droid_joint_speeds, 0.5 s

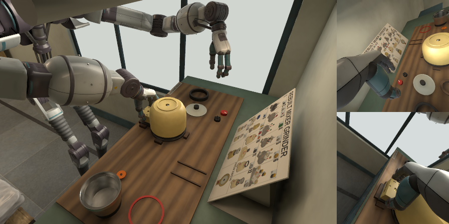R joints 110 34 -116 109 93 -29 -22, 586 45 72, 8 1 -100, 1 100 1, 59, tips 22 19 153, 34 98 155, 9 98 155. L joints 76 48 -43 86 78 -74 -19, 809 308 235, 0 0 -100, -72 70 0, 67, tips 21 -14 153, 33 -101 155, 9 -102 155. Torso joints 518. Base. Camera 1026 -508 629, -40 67 -62, 87 50 -2

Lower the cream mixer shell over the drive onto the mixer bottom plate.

[-0.02, 0.00, 0.00, -0.01, -0.03, 0.02, 0.01, 0.63, 0.000, 0.000, 0.000, 0.000, 0.000, 0.000, 0.000, 0.000, 0.000, 0.00, 0.00, 0.00, 0.00, 0.00, 0.00, 0.00, 0.44, 0.000, 0.000, 0.000, 0.000, 0.000, 0.000, 0.000, 0.000, 0.000, 0.000, 0.000, 0.000, 0.000]
